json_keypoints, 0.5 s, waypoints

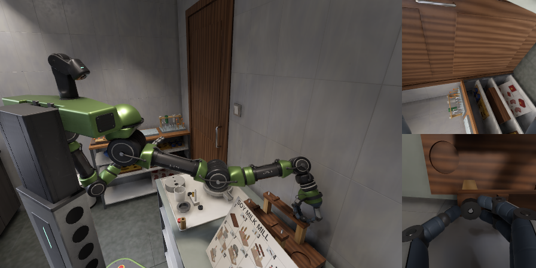R 379 -892 172, 0 0 -100, 51 86 0, 23, tips 0 -20 143, 12 20 145, -12 21 146. L 598 58 191, 90 -28 -33, -30 14 -94, 126, tips 0 103 127, 12 -102 129, -12 -102 129. Base. Camera -381 -787 805, 83 43 -36, 46 -89 -1
{"right": {"points": [379.2, -892.8, 291.8, 368.5, -910.8, 171.7, 390.3, -873.6, 171.9], "thumb": [0.0, -19.7, 143.0], "index": [11.5, 19.7, 145.5], "middle": [-11.5, 21.3, 145.7]}, "left": {"points": [489.9, 91.7, 230.6, 576.0, 67.6, 122.3, 620.0, 47.6, 260.2], "thumb": [0.0, 102.8, 126.9], "index": [11.5, -102.1, 128.8], "middle": [-11.5, -102.1, 128.8]}, "base": [0.0, 0.0, 0.000]}

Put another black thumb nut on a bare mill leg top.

{"right": {"points": [379.2, -891.6, 292.5, 381.6, -911.6, 172.5, 377.6, -872.4, 172.4], "thumb": [0.0, -16.6, 142.3], "index": [11.5, 19.5, 145.3], "middle": [-11.5, 20.3, 145.7]}, "left": {"points": [489.8, 92.0, 230.7, 575.9, 67.8, 122.4, 619.9, 48.0, 260.3], "thumb": [0.0, 102.8, 127.1], "index": [11.5, -102.4, 128.6], "middle": [-11.5, -102.4, 128.6]}, "base": [-0.1, -0.1, 0.000]}
